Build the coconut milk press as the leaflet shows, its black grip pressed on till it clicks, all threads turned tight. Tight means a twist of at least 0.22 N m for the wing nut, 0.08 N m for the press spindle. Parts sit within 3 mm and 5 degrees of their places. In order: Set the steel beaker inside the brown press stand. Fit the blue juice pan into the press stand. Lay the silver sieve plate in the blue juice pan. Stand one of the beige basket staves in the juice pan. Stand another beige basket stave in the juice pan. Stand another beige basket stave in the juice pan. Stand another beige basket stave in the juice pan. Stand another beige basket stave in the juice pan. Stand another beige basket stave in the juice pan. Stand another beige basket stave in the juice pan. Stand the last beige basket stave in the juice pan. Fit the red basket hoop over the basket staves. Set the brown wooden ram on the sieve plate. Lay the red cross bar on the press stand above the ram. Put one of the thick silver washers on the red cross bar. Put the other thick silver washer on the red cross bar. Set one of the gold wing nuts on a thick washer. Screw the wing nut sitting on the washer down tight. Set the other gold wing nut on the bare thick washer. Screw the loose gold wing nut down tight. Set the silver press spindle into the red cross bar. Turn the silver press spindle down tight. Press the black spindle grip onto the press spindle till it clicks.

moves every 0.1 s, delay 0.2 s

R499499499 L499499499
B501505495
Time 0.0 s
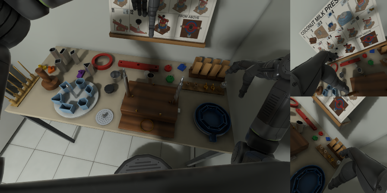C558 R589610331500600500492500600096t515488623i521606624m504606625r487607622l472604602e585623262 L504564356500600500508500400096t515512623i521394624m504394625r487393622l472396602e431533309 E496557

B505516482
B510531466
B514545451
B517553443
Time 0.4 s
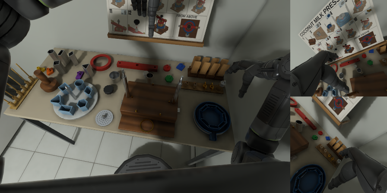C557 R588611331499600500492500600096t515488623i521606624m504606625r487607622l472604602e584623264 L503564356499600500508500400096t515512623i521394624m504394625r487393622l472396602e429533308 E496557

B518554441
B516549447
B513539457
B508524472
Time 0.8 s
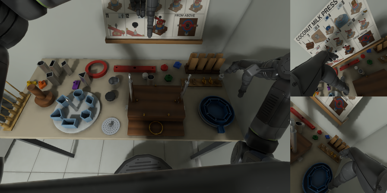C558 R589610331500600500492500600096t515488623i521606624m504606625r487607622l472604602e589623264 L503564357500600500508500400096t515512623i521394624m504394625r487393622l472396602e433533307 E496557

hold
R505500498
hold
hold
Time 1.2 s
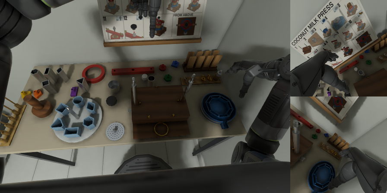C558 R590610331500600500492500600096t515488623i521606624m504606625r487607622l472604602e587623261 L505565356500600500508500400096t515512623i521394624m504394625r487393622l472396602e433533308 E496557

hold
hold
hold
hold
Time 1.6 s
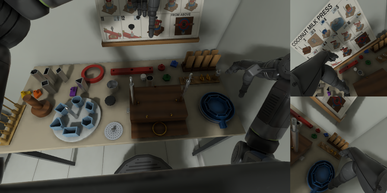C558 R589610331500600500492500600096t515488623i521606624m504606625r487607622l472604602e585623262 L503564356500600500508500400096t515512623i521394624m504394625r487393622l472396602e431533309 E496557

hold
hold
hold
hold
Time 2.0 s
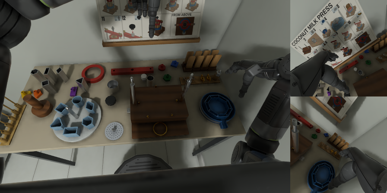C558 R589610331500600500492500600096t515488623i521606624m504606625r487607622l472604602e585623262 L504564356500600500508500400096t515512623i521394624m504394625r487393622l472396602e431533309 E496557

Lr500504501
Li501500500m501500500r500524499l501512505
Li502500500m502500500r501558481l504543504
Lr502560455l507563481
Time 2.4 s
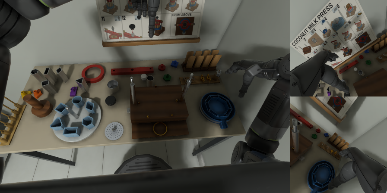C558 R589610331500600500492500600096t515488623i521606624m504606625r487607622l472604602e586623262 L504564356500600500508500400096t515512623i521394624m504394625r487396622l472396602e431533309 E496557

Li502500500r503539450l506551456
Ll503523458
Lr501501488l500502475
Ll500499494
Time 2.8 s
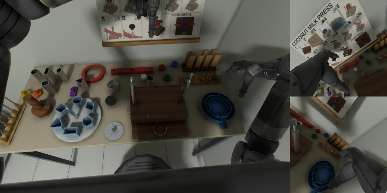C558 R589610331500600500492500600096t515488623i521606624m504606625r487607622l472604602e585623262 L504564356500600500508500400096t515512623i523395624m506394625r490460576l479463576e431533309 E496557

L498500499500501500500t500497501i500507501m500504500r500499496l500499496
L496505499500504500500t500491501i500512501m500509500
L492511499500507500500t500489501i500513500m500512500
L487518500499511500500t500488500i500505500m500512500
